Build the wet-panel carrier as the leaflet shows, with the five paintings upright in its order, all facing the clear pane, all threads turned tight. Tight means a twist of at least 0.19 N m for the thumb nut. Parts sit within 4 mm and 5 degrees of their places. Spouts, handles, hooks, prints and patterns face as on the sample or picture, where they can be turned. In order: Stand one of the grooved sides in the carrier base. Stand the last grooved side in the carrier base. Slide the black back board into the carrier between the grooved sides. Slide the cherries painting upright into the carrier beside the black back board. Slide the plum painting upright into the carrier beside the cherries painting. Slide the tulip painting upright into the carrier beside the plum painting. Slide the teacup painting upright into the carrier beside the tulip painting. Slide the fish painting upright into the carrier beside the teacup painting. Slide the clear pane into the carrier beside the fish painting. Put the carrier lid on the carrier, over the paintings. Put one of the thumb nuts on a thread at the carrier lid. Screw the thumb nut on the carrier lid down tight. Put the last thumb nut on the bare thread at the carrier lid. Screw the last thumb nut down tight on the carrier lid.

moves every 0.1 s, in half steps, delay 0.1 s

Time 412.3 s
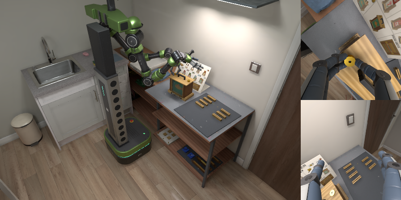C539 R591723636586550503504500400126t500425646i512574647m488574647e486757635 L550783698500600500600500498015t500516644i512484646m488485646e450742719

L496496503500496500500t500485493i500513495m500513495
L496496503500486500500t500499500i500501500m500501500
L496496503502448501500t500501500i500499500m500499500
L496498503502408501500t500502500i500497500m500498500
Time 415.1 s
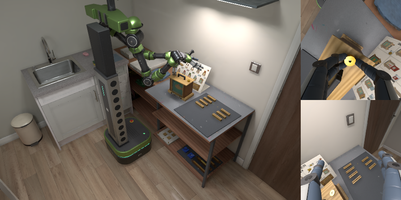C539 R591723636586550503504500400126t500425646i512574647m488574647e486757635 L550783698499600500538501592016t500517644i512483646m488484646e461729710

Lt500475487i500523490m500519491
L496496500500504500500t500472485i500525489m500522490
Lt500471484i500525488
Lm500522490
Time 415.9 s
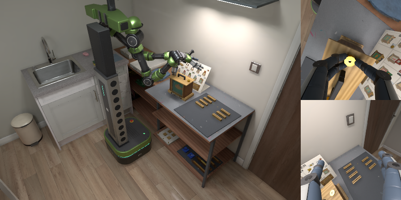C539 R591723636586550503504500400126t500425646i512574647m488574647e486757635 L550783698499600500548501588015t500517644i512484646m488485646e460731710

L496496500501586498500
L496496500501576498500
L497496501501550498500
hold
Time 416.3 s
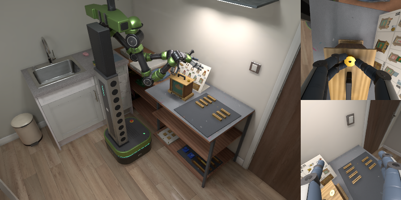C539 R591723636586550503504500400126t500425646i512574647m488574647e486757635 L550783698499600500581501559015t500517644i512484646m488485646e454737713

hold
hold
hold
L495496502498536499500
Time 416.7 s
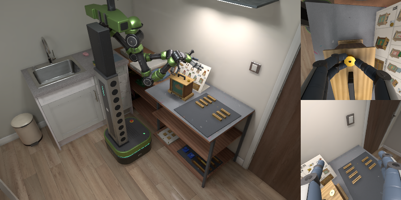C539 R591723636586550503504500400126t500425646i512574647m488574647e486757635 L550783698499600500583501556015t500517644i512484646m488485646e454737714

L496496500498570499500
L496496500498596499500
L496496500501600498500
L496496503499576497500
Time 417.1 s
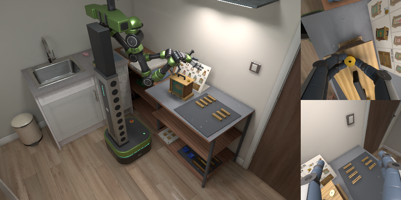C539 R591723636586550503504500400126t500425646i512574647m488574647e486757635 L550783698499600500598501518016t500517644i512483646m488485646e451741717

L496496503
L495496504499520497500
L497496505i500527487
hold
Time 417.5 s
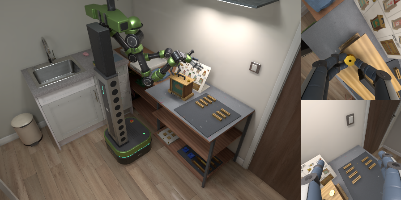C539 R591723635586550503504500400126t500425646i512574647m488574647e486757635 L550783697500600500600500499015t500516644i512483646m488487645e450742718

hold
hold
L497496505500498500500t500485494i500515495m500510496
L497496505500486500500t500499500i500501500m500501500
L497496505502448501500t500501500i500499500m500499500
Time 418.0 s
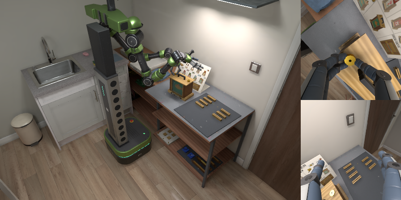C539 R591723636586550503504500400126t500425646i512574647m488574647e486757635 L550783698500600499600500500017t500517644i512482647m488486646e450742718

L495498504502408501500t500502500i500498500m500498500
L495498504502376501500t500502499i500497499m500498499
L496498503501360498500t500502499i500496500m500498499
L497498501503354499500i500497500
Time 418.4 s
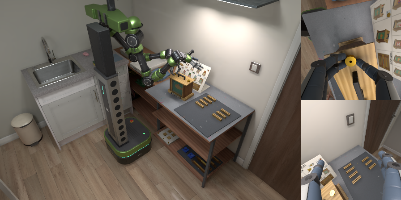C539 R591723636586550503504500400126t500425646i512574647m488574647e486757636 L550783698498600499584502555023t500521644i512479646m488483646e454738714

L497498501503354499500
L497496501503354499500
L496496503504362497500
L496494503505398498500m500497500
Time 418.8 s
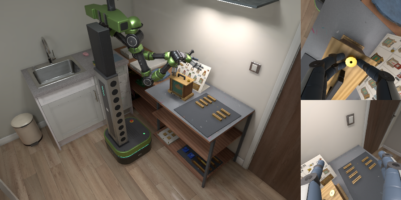C539 R591723636586550503504500400126t500425646i512574647m488574647e486757635 L550783698500600499518501598025t500522644i512478646m488482645e464725709

hold
hold
L495496502500494500500
L497496501t500499500
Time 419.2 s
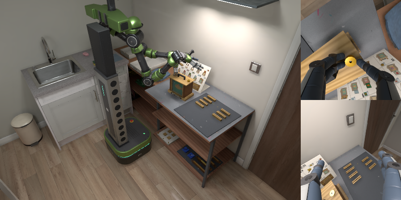C539 R591723636586550503504500400126t500425646i512574647m488574647e486757635 L550783698500600501494499600027t500522644i512478646m488479645e469719707

hold
hold
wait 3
L496498503t500498501i500505500m500502501
hold
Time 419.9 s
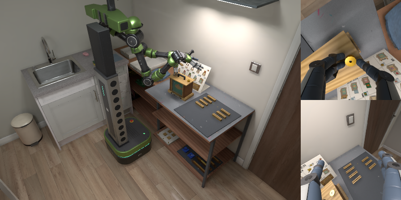C539 R591723636586550503504500400126t500425646i512574647m488574647e486757635 L550783698500600500494500600026t500522644i512478646m488479645e469719707

L496500503498502499500t500503501m500503501
L496500503498504499500t500504501i500505500m500504500
L496500503500508500500i500505500m500505500
L496498503500512500500i500499500m500505500
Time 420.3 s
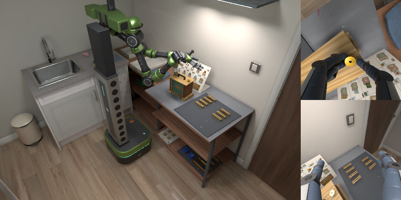C539 R591723636586550503504500400126t500425646i512574647m488574647e486757635 L550783699500600500495500600024t500524645i512482647m488482647e468720708

L496498503500522500500i500499500m500502500
L496498503500532500500t500487496i500510496m500508497
L496498503500544500500t500475490i500521492m500518492
L496498503500550500500t500469484i500528488m500525488
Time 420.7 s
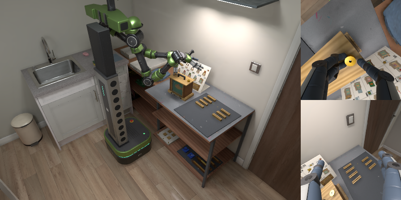C539 R591723636586550503504500400126t500425646i512574647m488574647e486757635 L550783699500600500508500600018t500519644i512483647m488485646e466724708

L495498502500540500500i500527488
Li500529487m500523489
L495496502t500474487
hold
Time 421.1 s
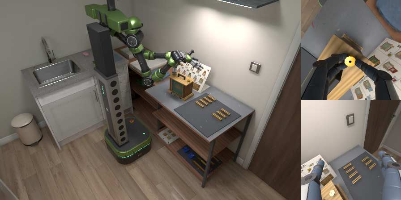C539 R591723636586550503504500400126t500425646i512574647m488574647e486757635 L550783699499600499527501596015t500517643i512484646m488486646e463727709

hold
hold
L495496502501530498500
L496496503501558498500
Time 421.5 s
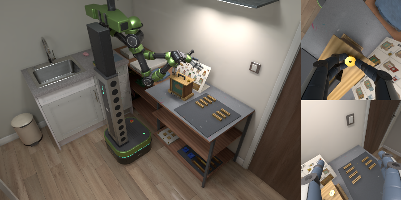C539 R591723636586550503504500400126t500425646i512574647m488574647e486757635 L550783699499600499530501595015t500517643i512484646m488487646e462728709

L496496503501582498500
L496496503501588498500
L496496503501566498500
L496496503501540498500
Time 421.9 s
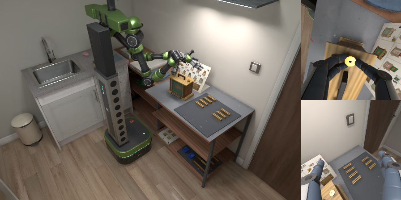C539 R591723636586550503504500400126t500425646i512574647m488574647e486757635 L550783698500600499567501575014t500517643i512484646m488487645e456735712

hold
hold
hold
hold
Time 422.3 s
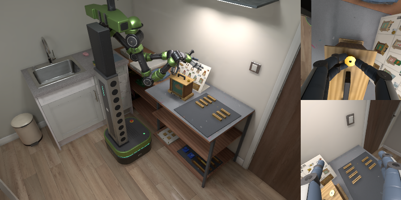C539 R591723636586550503504500400126t500425646i512574647m488574647e486757635 L550783698500600499571500570014t500517643i512484646m488487645e455736713

L495496504500514500500
L495496504500528500500
L495496504500538500500
L495496504500540500500
L495496504501530498500i500529486m500521490
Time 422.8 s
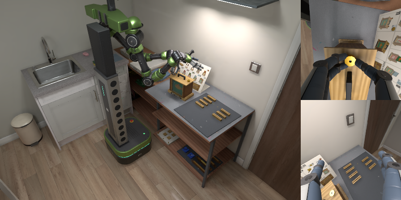C539 R591723636586550503504500400126t500425646i512574647m488574647e486757635 L550783698500600499580501560014t500517643i512484647m488488645e454738714

hold
hold
hold
hold
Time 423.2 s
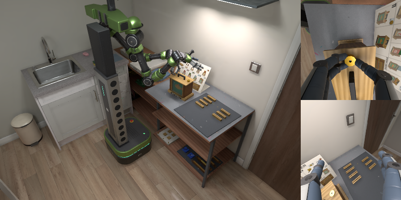C539 R591723636586550503504500400126t500425646i512574647m488574647e486757635 L550783698500600499585500553014t500517643i512484647m488488645e453738714

Lt500480491i500523490m500515493
Lt500493497i500508497m500505498
Lt500501500i500499500m500499500
Lt500502500i500498500m500498500
Lt500503500i500498500m500497500
L495498504t500504500i500497500m500496500
Lt500506501i500494499m500490500
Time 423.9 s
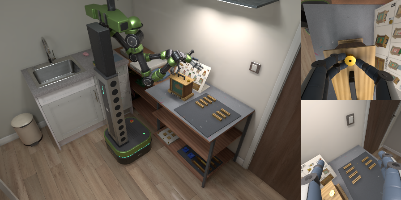C539 R591723636586550503504500400126t500425646i512574647m488574647e486757635 L551783698500600500586500552020t500520644i512480647m488486646e453739714

Lt500504501m500488500
Li500497500m500489501
Lt500501501m500495501
L498496499m500500501
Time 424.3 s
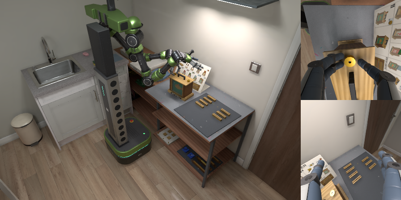C539 R591723636586550503504500400126t500425646i512574647m488574647e486757635 L550783699500600500586500552034t500525644i512475646m488474646e453739715

L497486498m500502500
L496474500
L496456500
L497444501m500501500
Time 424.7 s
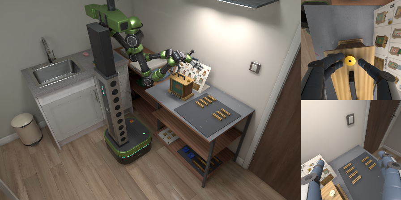C539 R591723636586550503504500400126t500425646i512574647m488574647e486757635 L550781699500600500586500552034t500526645i512475647m488475647e453738714

L497446501
L497454501
L497470501
hold
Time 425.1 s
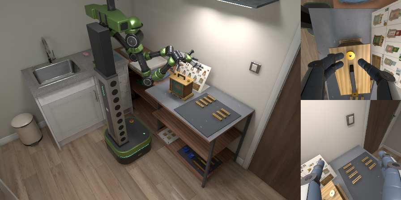C539 R591723636586550503504500400126t500425646i512574647m488574647e486757635 L550773699500600500586500551033t500526645i512475647m488475647e454737714

hold
hold
hold
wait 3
L496480500t500509500i500492500m500491500
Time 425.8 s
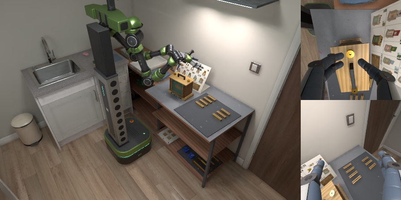C539 R591723636586550503504500400126t500425646i512574647m488574647e486757635 L550772699500600500586500551033t500526645i512475647m488475647e454737714

L494462499500502500500t500517500i500483500m500483500
L485446489503504499500t500524500i500476500m500476500
L472444480507510499500t500521500i500479500m500479500
L448454462514518499500
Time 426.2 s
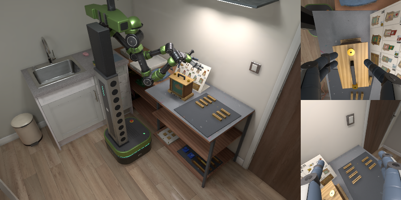C539 R591723636586550503504500400126t500425646i512574647m488574647e486757635 L549765697500600501587499550077t500548646i512453647m488454647e455737713

L424466444521526500500
L406476427526534498500
L394480418529538498500
L389482415531540497500
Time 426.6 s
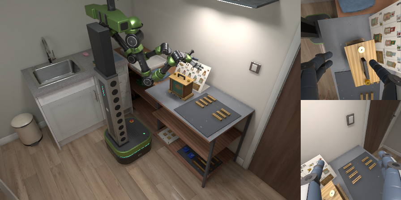C539 R591723636586550503504500400126t500425646i512574647m488574647e486757635 L536760688503599513594493534089t500554645i512448647m488448647e446741708

L388482417531538497500
L395484421529536498500
L409486433523530499500
L438490454516522500500
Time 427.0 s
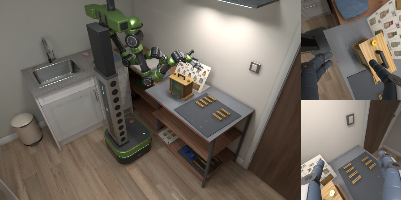C539 R591723636586550503504500400126t500425646i512574647m488574647e486757635 L519758675509596528598487513089t500554645i512448647m488448647e435746702

L467494477
hold
L496500500500500500500
hold
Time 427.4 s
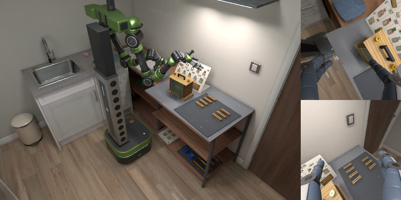C539 R591723636586550503504500400126t500425646i512574647m488574647e487757635 L516757672511594531599487507089t500554645i512448647m488448647e432747701

hold
hold
hold
hold
L497498501
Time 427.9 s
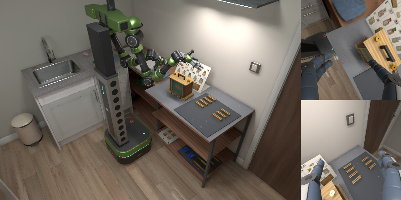C539 R591723636586550503504500400126t500425646i512574647m488574647e486757635 L516757672510594531599487507089t500554645i512448647m488448647e432747701

hold
hold
hold
hold
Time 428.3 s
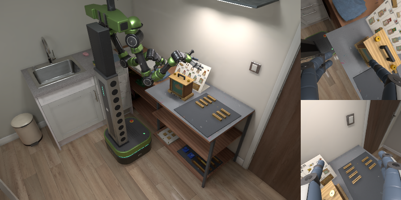C539 R591723636586550503504500400126t500425646i512574647m488574647e486757635 L516757672510594531599487507089t500554645i512448647m488448647e433747701

hold
hold
hold
hold
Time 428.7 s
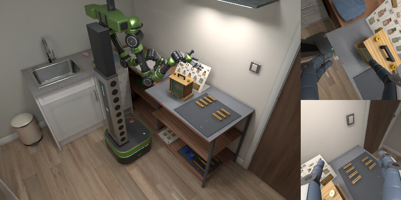C539 R591723636586550503504500400126t500425646i512574647m488574647e486757635 L516757672510594531599487507089t500554645i512448647m488448647e433747701

done
